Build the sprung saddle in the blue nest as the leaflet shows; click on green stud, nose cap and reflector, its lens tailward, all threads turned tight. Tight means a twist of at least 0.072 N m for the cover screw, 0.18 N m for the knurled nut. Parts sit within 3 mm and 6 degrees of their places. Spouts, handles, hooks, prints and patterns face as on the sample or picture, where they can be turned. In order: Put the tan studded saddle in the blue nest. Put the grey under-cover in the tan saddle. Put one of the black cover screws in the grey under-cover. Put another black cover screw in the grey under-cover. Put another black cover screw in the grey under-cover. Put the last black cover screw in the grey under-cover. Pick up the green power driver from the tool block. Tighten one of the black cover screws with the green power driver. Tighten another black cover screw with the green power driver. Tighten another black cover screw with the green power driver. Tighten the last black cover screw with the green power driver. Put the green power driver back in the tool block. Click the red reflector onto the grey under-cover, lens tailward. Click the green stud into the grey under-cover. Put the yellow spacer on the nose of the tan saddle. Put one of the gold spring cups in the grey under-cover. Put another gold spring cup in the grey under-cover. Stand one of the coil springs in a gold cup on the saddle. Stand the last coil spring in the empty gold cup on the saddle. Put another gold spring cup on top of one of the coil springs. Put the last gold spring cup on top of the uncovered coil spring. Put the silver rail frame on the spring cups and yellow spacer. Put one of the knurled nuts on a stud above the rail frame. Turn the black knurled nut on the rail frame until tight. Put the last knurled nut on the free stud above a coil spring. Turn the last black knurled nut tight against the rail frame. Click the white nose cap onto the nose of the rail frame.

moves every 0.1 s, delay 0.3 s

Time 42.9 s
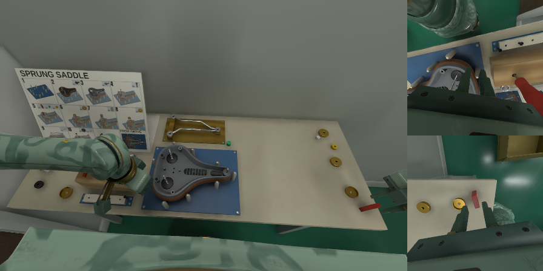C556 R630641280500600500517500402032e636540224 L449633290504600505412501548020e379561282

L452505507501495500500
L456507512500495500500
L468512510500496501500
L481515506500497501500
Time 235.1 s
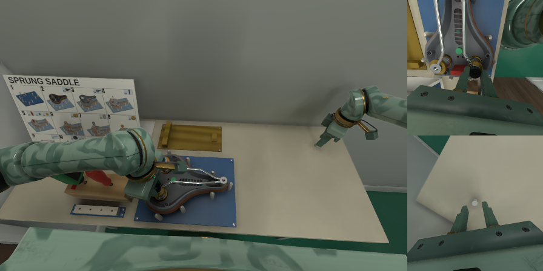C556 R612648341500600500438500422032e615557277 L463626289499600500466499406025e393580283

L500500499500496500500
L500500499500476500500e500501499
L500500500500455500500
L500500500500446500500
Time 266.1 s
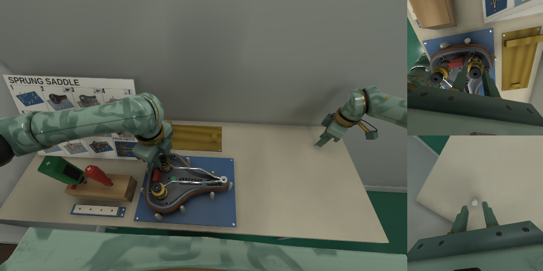C556 R612648341500600500438500422032e615557277 L464626312499600501535499594034e395570292

L500499499499444499500
L499500499499445499500e500498500
L500500500499445500500
L500499500499444500500
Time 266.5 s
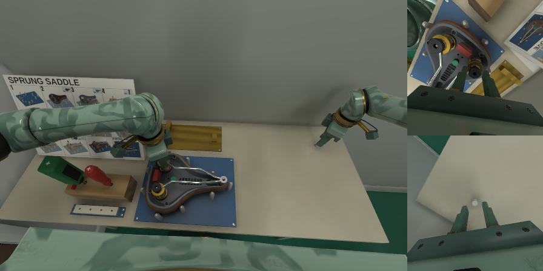C556 R612648341500600500438500422032e615557277 L464626312499600501453499588034e395568293

L500499500500444500500
L500500499500444500500
L500500499500445499500e499499500
L500499499499444499500
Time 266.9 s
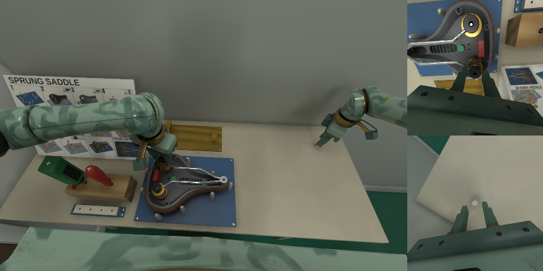C556 R612648341500600500438500422032e615557278 L464626312499600501403499525034e395567294

L500499499499448499500
L500499500500468500500
L500500500500489500500
L500500500500498500500
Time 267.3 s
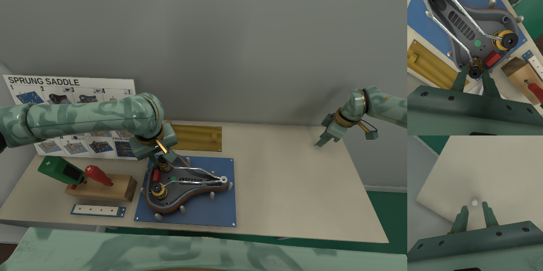C556 R612648341500600500438500422032e615557277 L464626312499600501416500445034e395565295

L500500500500500500484
hold
hold
hold
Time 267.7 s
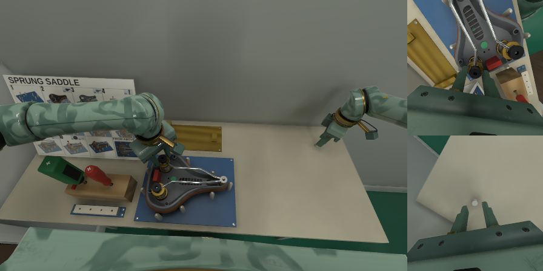C556 R612648341500600500438500422032e615557277 L464626312499600501428500430034e394564295

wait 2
L500499499500523500490
L500499499501546500500
L500499499501555500500e500506497
L500499499501556500500
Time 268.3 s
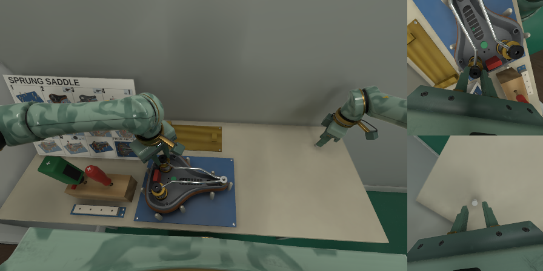C556 R612648341500600500438500422032e615557277 L464626312499600501425500433025e395564295

L500499499501556500500
L500499499500556500500
L499499499500556500500
L499499500501556500500
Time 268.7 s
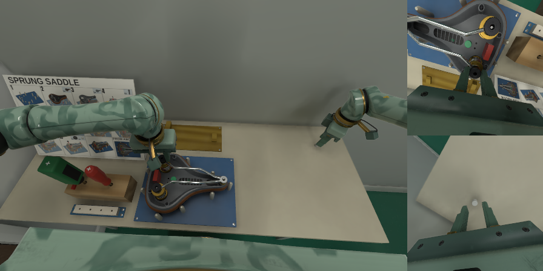C556 R612648341500600500438500422032e615557277 L464626312499600501400499509025e395566294

L499499500501556501500e501506497
L499499500501556501500
L500499500501555501500
L500499500501555500500
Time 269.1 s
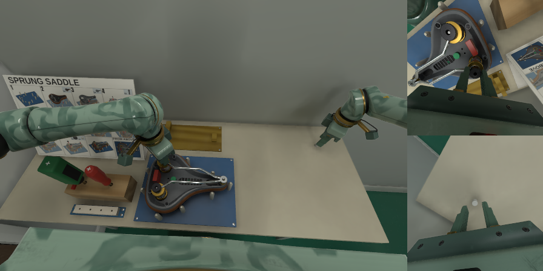C556 R612648341500600500438500422032e615557277 L464626312500600501440499580025e394567293

L499499500501556500500
L499499500501556500500
L499499500501556500500e501506497
L500499501501556500500
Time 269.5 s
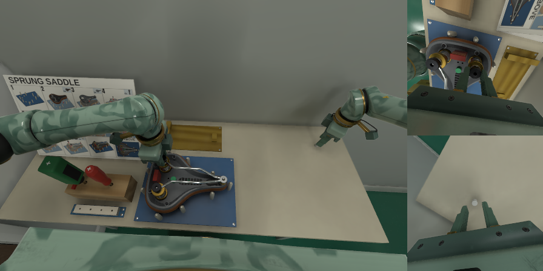C556 R612648341500600500438500422032e615557278 L464626312500600500518500598025e395570293

L500499501502556500500
L500499501502555500500
L500499501501556500500
L500499501501556500500e500507496
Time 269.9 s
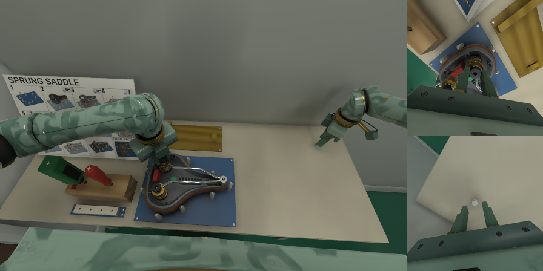C556 R612648341500600500438500422032e615557278 L464626312499600500585501552025e395572292

L500499501501555499500
L500499501501556499500
L500499501501555500500
L500499501501555500500
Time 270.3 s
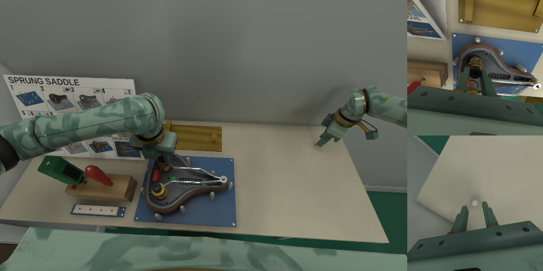C556 R612648341500600500438500422032e615557277 L464626312499600500596501471025e396573291

L500499501501556500500e501507495
L500499501501556500500
L500499501501556500500
L500499501501552500510
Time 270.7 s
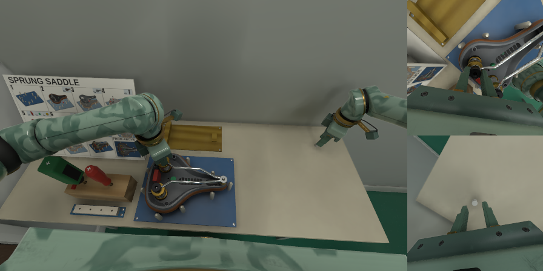C556 R612648341500600500438500422032e615557277 L464626312499600500544501410025e396575290

L500499500501532499509
L500499499501512499500
L500500499500502500500
L500500500500496500500
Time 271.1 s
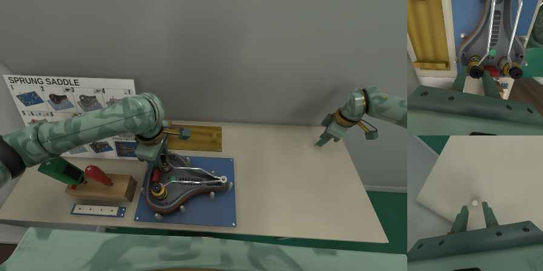C556 R612648341500600500438500422032e615557277 L464626312499600501468500405035e397578288

L500499500500477500500
L500499499500456500500e500498502
L500500499499446500500
L500500499499444499500
